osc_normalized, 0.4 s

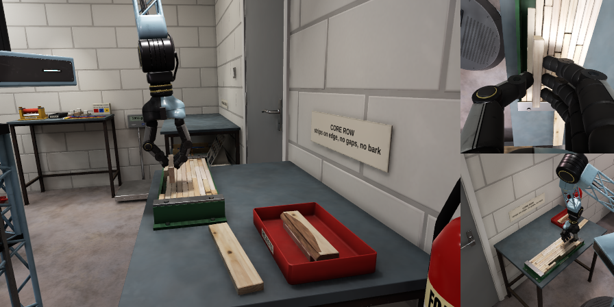R 464 224 136, 3 7 -100, 90 43 6, 10, tips 0 -17 176, 30 16 178, 0 16 179, -30 17 178. Camera 855 -524 336, -27 94 -22, 96 27 -3

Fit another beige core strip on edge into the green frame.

[-0.333, 0.590, -0.005, 0.025, 0.015, -0.001, 1.00, 0.000, 0.000, 0.000, 0.000, 0.000, 0.000, 0.000, 0.000, 0.000, 0.000, 0.000, 0.000]
